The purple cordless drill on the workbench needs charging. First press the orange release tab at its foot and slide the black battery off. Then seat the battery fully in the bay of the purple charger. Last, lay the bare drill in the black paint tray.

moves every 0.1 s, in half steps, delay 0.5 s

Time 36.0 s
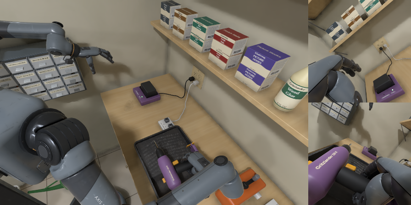C546 R537677324476595518461473588007t517535622i525561624m506556622r487555618e479639264 L434616431529594518421534450094t517509623i529399625m506398625r482398621e312566410

R494544498498500506500
R493556497497500507500
R494548499499498508500t504518494i499482493
R494536498
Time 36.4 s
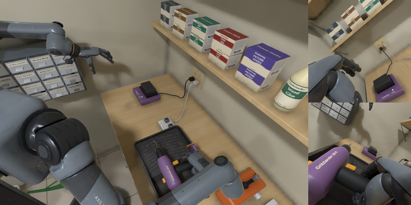C546 R537677324476595518461473588007t517535622i525561624m506556622r487555618e479639264 L434616431529594518420534450094t517509623i529399625m506398625r482398621e312566410

R496522498
R496514498
R498512499
hold
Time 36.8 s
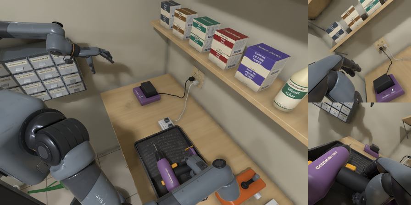C546 R537687324473595517462473589007t517535622i525561624m506556622r487555618e479641267 L434616431529594518420534450094t517509623i529399625m506398625r482398621e312566410

R498500499t503512496i499487495m500501500r500503502 L498500499
Rt502505499i499491498m500503501r500504502
Rt501503499i500493498m500504501
Rt502505499m500503501r500501501
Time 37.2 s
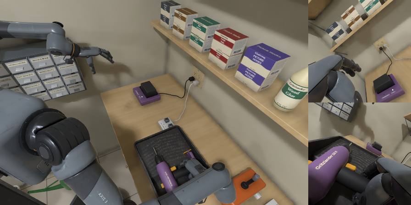C546 R536693324472594517462473588007t517535622i525561623m506556622r487555618e480642269 L434616431529594518421534450094t517509623i529399625m506398625r482398621e312566410

Rt502507499
R500496500t502509498i500493498m500499500
R503496499
hold
